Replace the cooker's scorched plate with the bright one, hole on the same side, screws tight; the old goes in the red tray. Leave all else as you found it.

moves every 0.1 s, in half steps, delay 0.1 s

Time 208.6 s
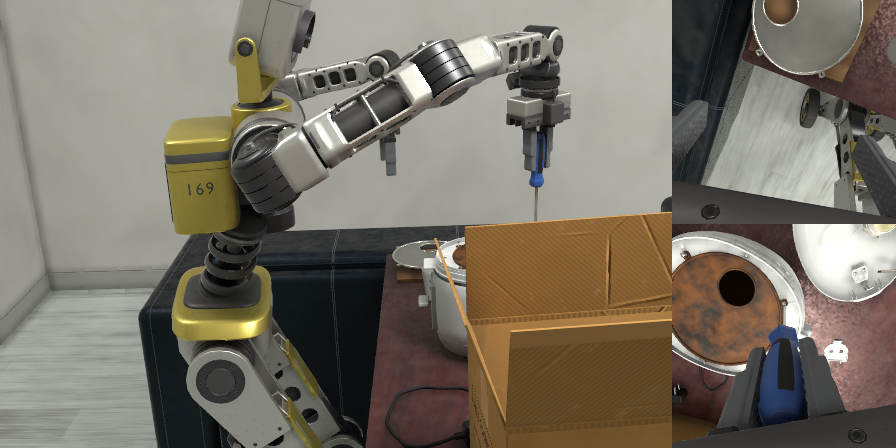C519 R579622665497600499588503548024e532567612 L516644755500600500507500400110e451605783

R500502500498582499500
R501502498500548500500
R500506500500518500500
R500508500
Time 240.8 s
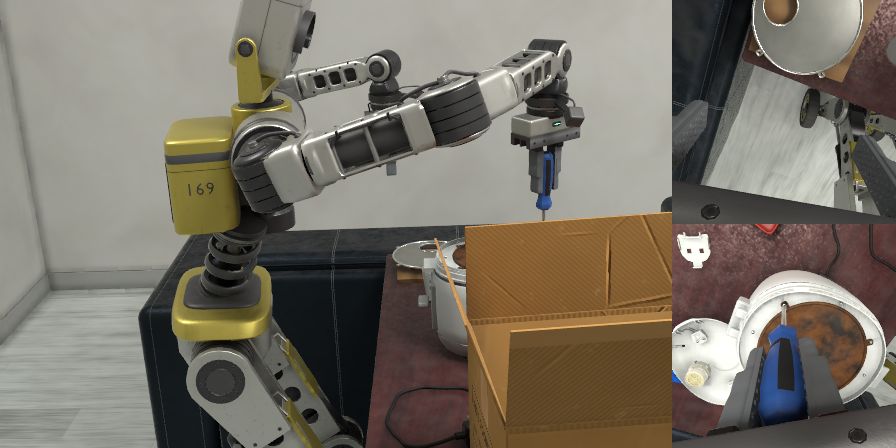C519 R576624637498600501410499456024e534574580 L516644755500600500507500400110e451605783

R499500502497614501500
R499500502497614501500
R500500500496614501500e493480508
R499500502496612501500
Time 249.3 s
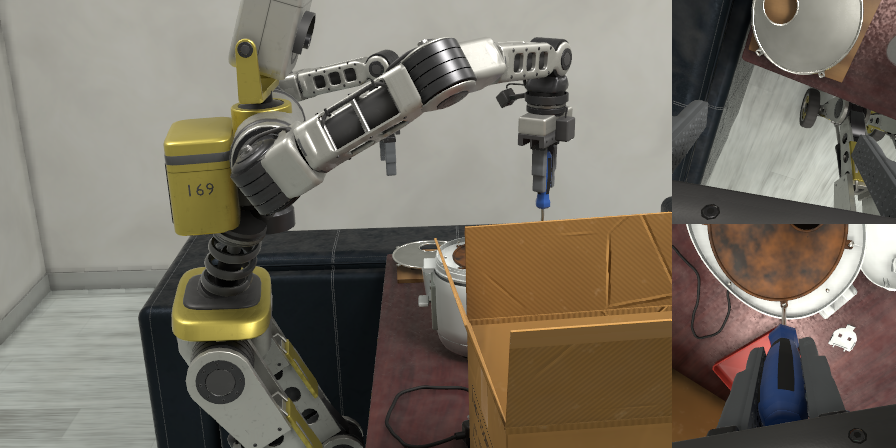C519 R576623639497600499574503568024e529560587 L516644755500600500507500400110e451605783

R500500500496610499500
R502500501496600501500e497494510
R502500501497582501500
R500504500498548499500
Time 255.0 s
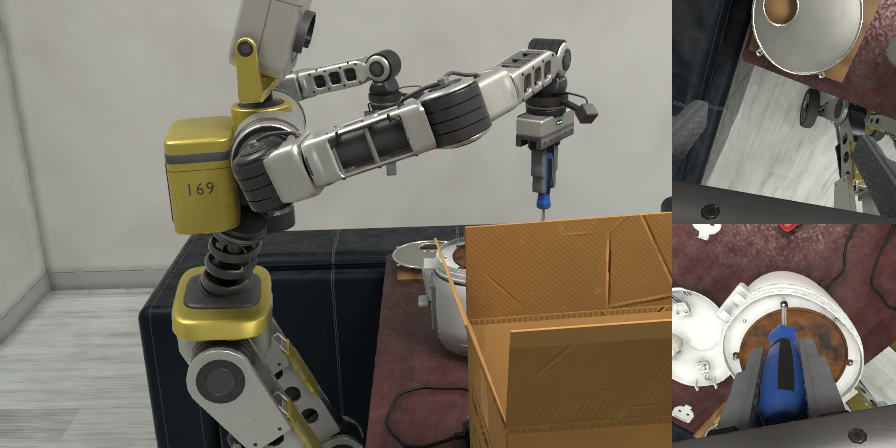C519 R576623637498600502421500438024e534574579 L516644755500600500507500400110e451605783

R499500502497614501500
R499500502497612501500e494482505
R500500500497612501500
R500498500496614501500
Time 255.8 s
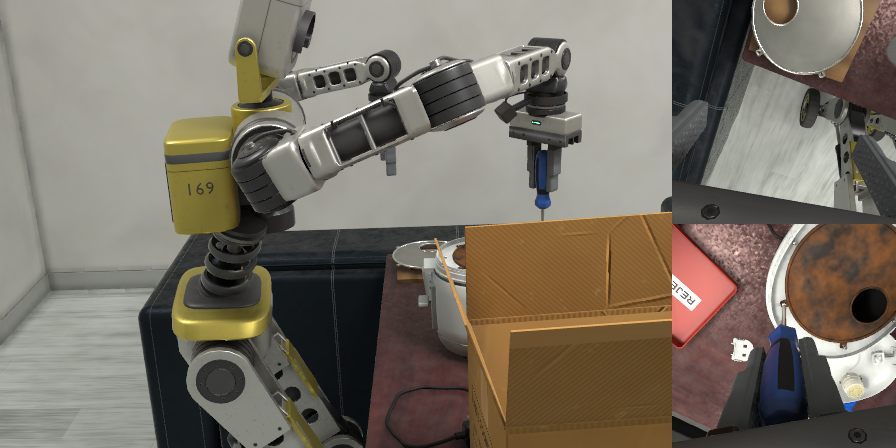C519 R576623638497600500439498580024e532569581 L516644755500600500507500400110e451605783

R501498503496612501500
R502498501496612501500
R499500502496614499500e491478514
R499500502496614499500
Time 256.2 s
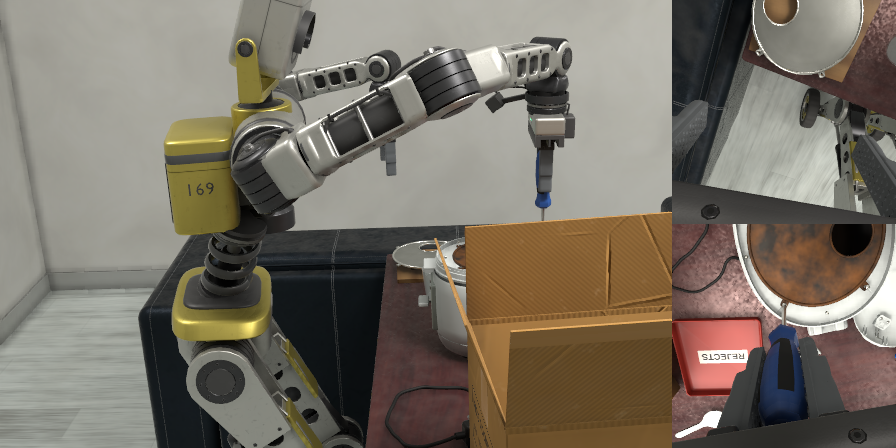C519 R576623638497600500529501596024e530563585 L516644755500600500507500400110e451605783

R499500502496614499500
R502500501496614501500
R502500501496610501500
R502500501496600499500
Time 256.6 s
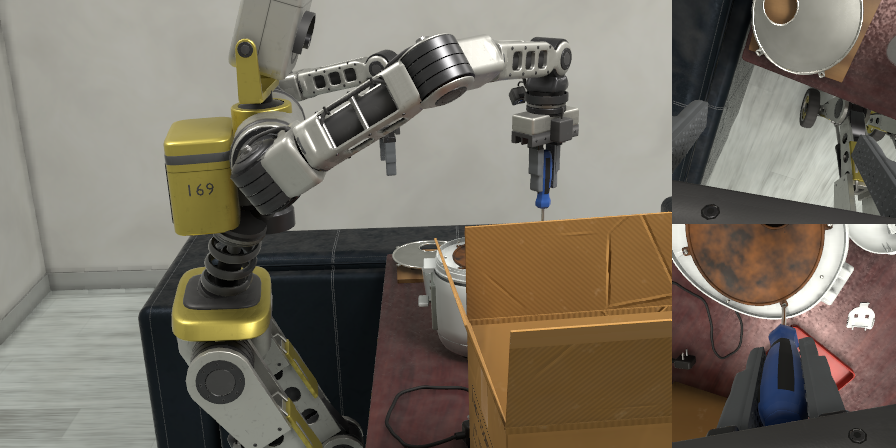C519 R576623639496600499591504542024e529560588 L516644755500600500507500400110e451605783

R500502500498582499500e490480512
R500504500500548500500
R500504500
R500508500500502500500
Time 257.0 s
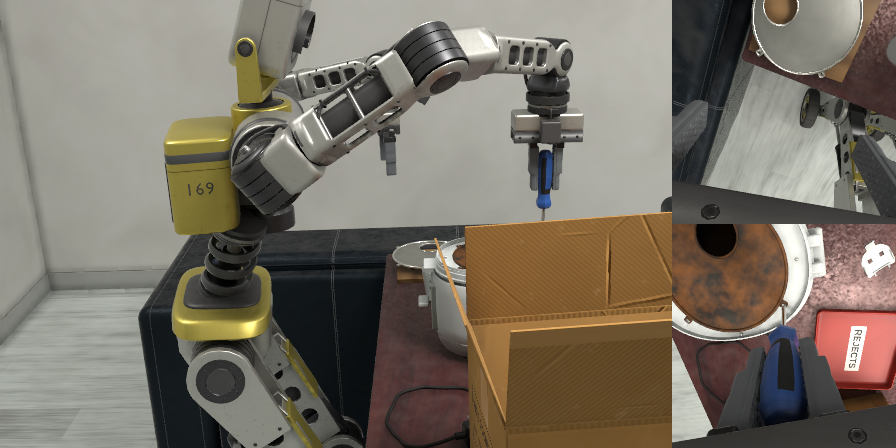C519 R577623639497600500600503494024e527557589 L516644755500600500507500400110e451605783

R500512500
hold
hold
R500512500500474500500
R498512499502452501500
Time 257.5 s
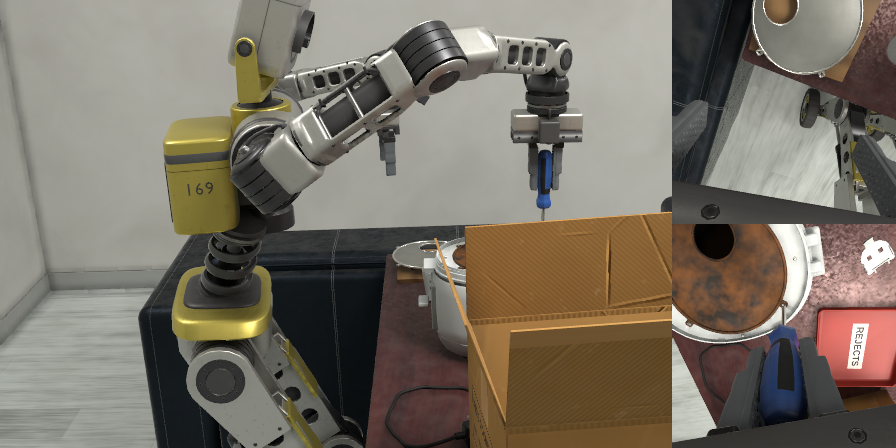C519 R577623639497600499600503493024e527557589 L515644755500600500507500400110e451605783

R493512496502462492500
R485512495504482487500
R489512496503480490500
R498512499500466500500
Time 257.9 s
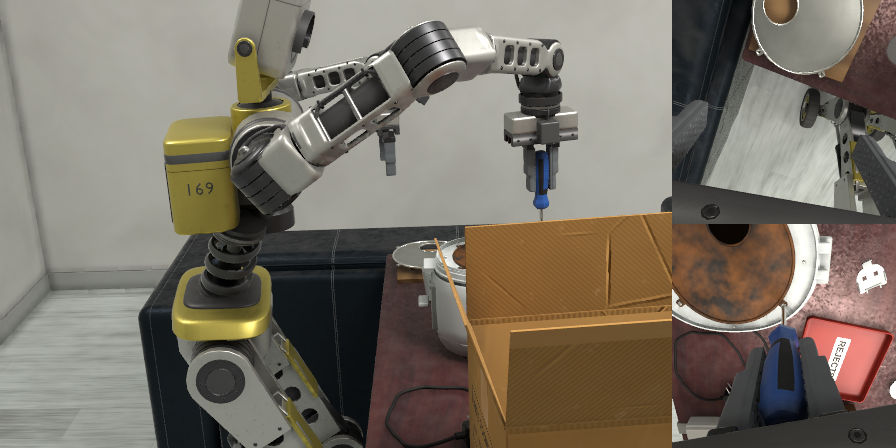C519 R574623638504600501598496517024e525556584 L515644755500600500507500400110e451605783

R510512503497446510500
R513512506494428513500
R507512504496410507500
R499512502499396502500
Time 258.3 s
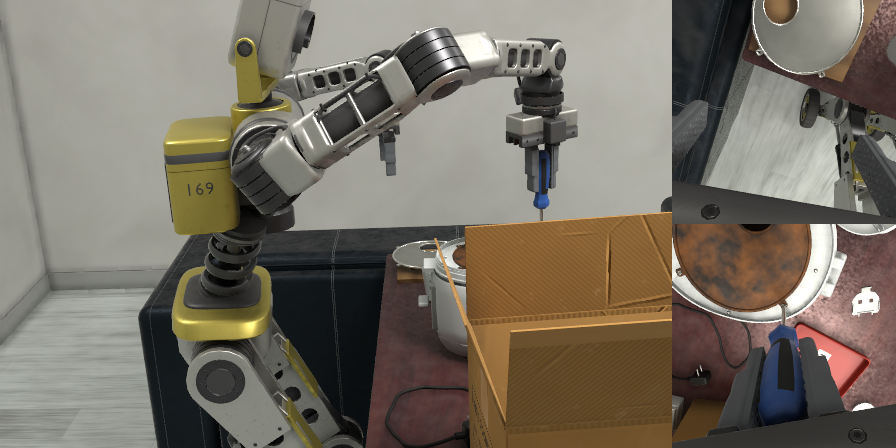C519 R576623639498600498582503557024e529560587 L516644755500600500507500400110e451605783

R496512499502388501500
R496512499502388501500
R496512499500388500500e506516487
R499512497499386502500e505516489
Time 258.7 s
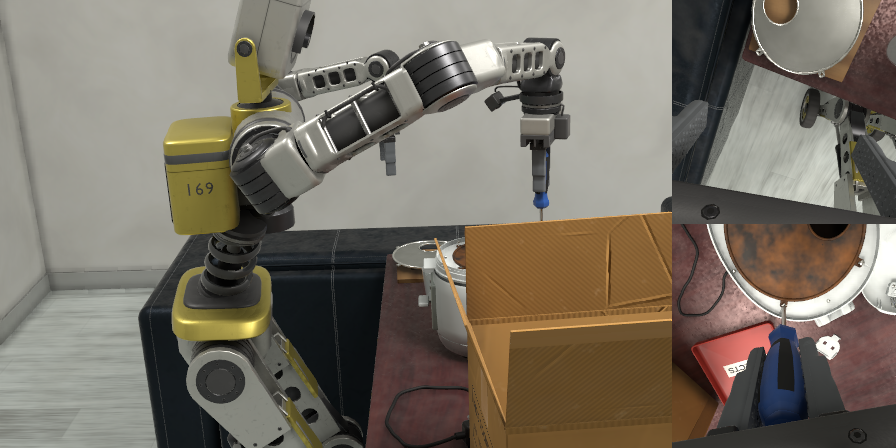C519 R575623639500600498518502598024e530564584 L515644755500600500507500400110e451605783

R499512497499386502500
R499512497500388500500
R499512496500388500500
R499512496500388500500
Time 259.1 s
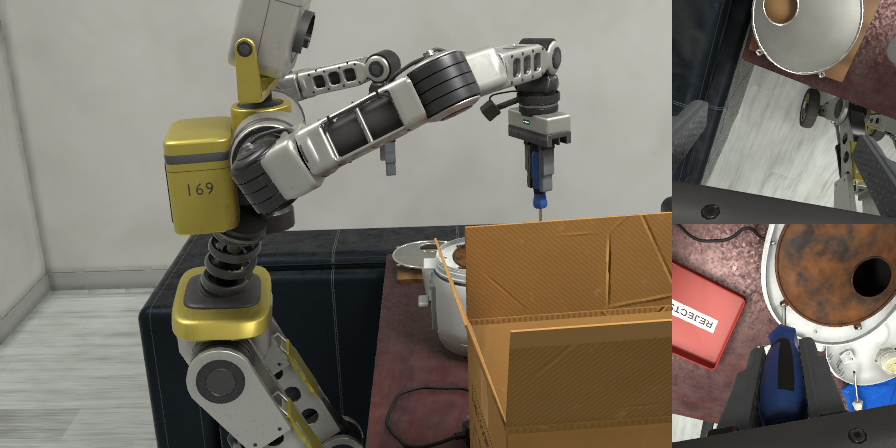C519 R575623639502600498450503586024e531566582 L515644755500600500507500400110e451605783

R499512496500386500500
R501512496500386500500e504518487
R503512497499388502500e503516490
R503512497500388500500
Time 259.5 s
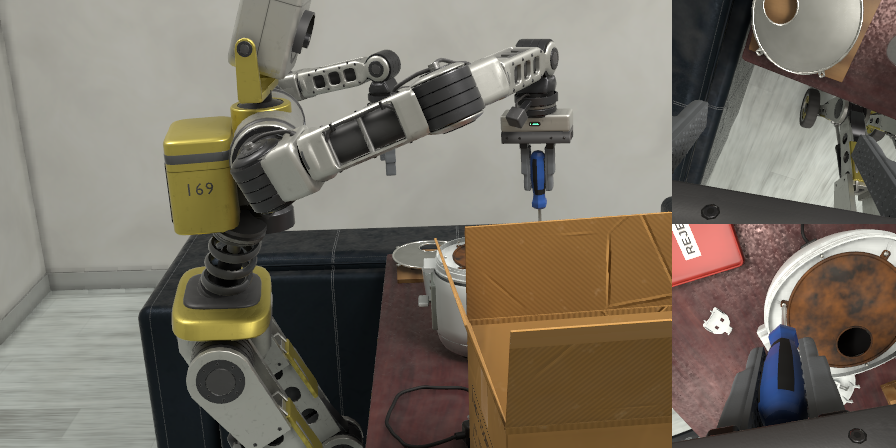C519 R574623638503600500403503523024e532569579 L515644755500600500507500400110e451605783

R503512497500388500500
R503512497500388500500
R505512497500386500500
R505512497502386501500
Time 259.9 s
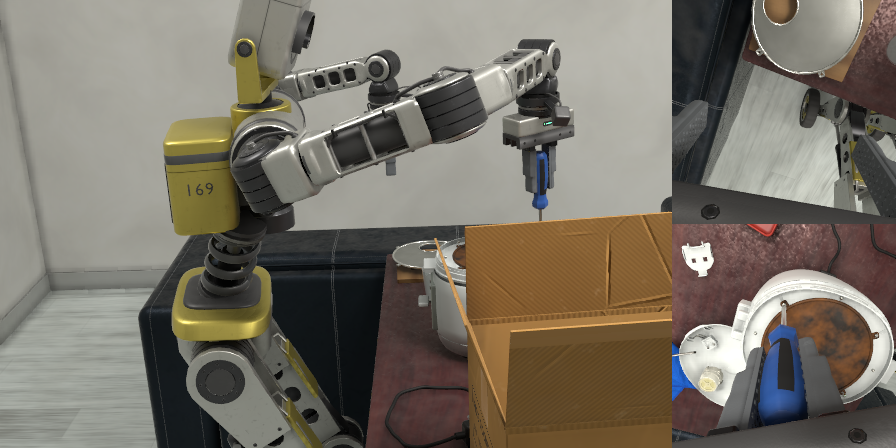C519 R575623638502600501416503446024e533573578 L515644755500600500507500400110e451605783

R505512497502388501500e505516497
R504512499500388500500
R504512501500388500500
R504512501500390500500
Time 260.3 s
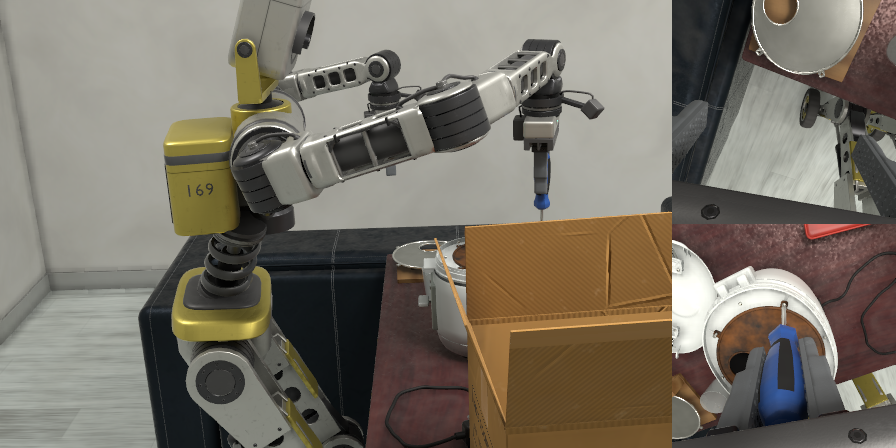C519 R575623637501600503481503402024e534576577 L515644755500600500507500400110e451605783

R504512501500400500500
R504512501500418500500
R502512501500450500500
hold
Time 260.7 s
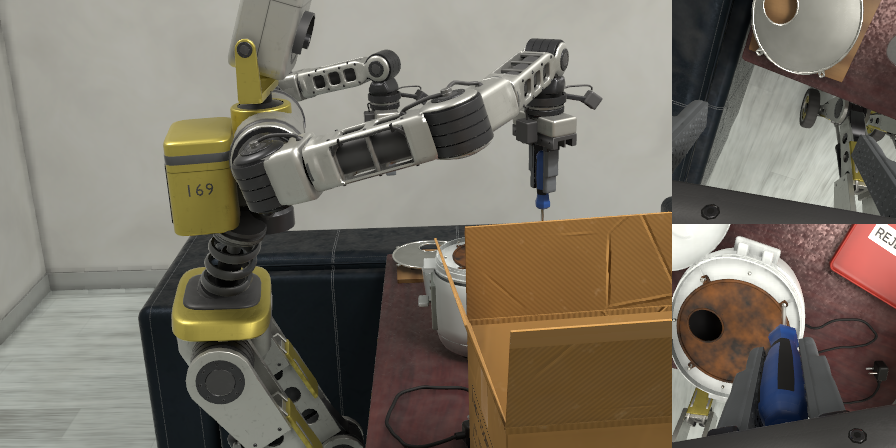C519 R576623638499600502553502415024e535579578 L515644755500600500507500400110e451605783

hold
hold
R503504499501508503500
R503498499501524503500
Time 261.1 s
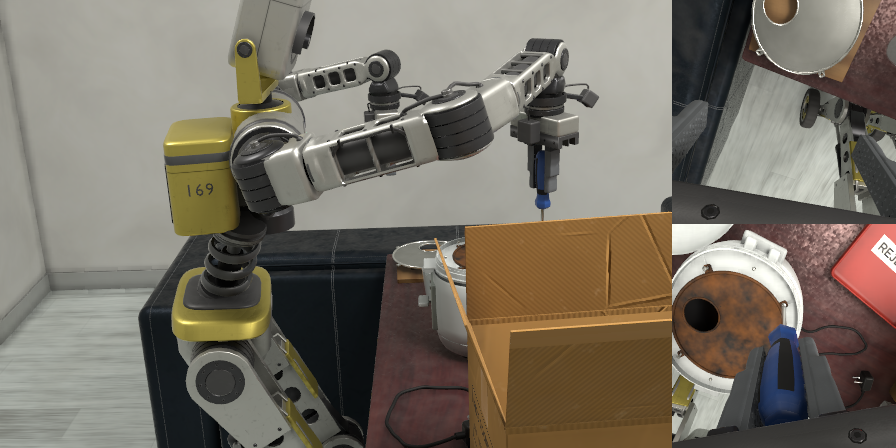C519 R576623638499600502555502417024e535579578 L515644755500600500507500400110e451605783

R500498500499550502500e496488499
R500498500497576501500
R500498500497596501500
R501500498499608502500
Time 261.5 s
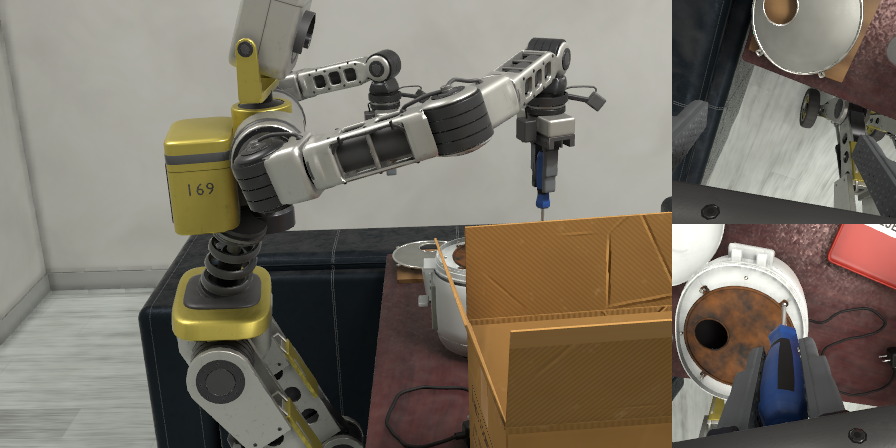C519 R576623638498600502523502403024e535577579 L516644755500600500507500400110e451605783

R501500498499612502500
R500500500497614503500e495486503
R499498502497614503500
R500498500497612501500
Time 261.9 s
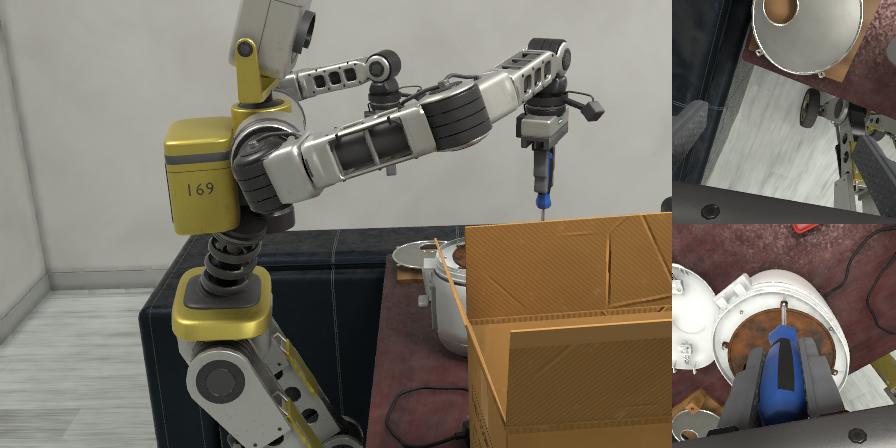C519 R576623637498600502436500423024e534574579 L516644755500600500507500400110e451605783

R500500500497612501500
R500500500497614501500e494480506
R499500502497614503500
R499498502497614503500
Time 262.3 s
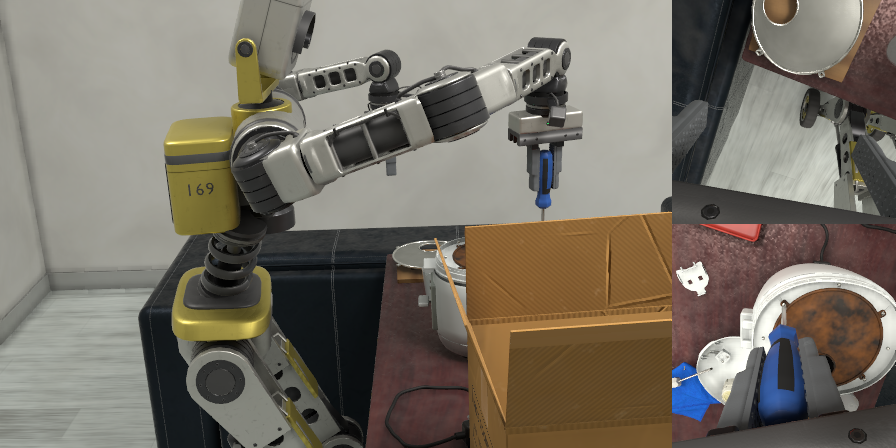C519 R576623637498600501401498486024e533572580 L516644755500600500507500400110e451605783

R499500502496614501500
R502500501496614501500
R500500500496612501500e493480508
R499500502496612501500
